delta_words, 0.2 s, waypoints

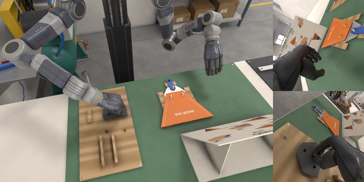R -121 666 422, 0 100 0, 98 0 21, 9, tips 15 32 124, 24 57 126, 6 57 125, -10 40 66, -21 39 60. L 335 602 595, 25 93 -29, 33 20 92, 30, tips 15 -24 125, 21 -69 126, 4 -69 125, -12 -70 122, -27 -72 109. Base. Camera 699, -3 78 62, 100 3 0

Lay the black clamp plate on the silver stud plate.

R left 1 down 1 cw 1 tipright 1 close 9t501513496i499496498m500496498r500500497l501500497 L right 1 close 1t500500500i500500499m500500500r500500500l499501500 B500500500
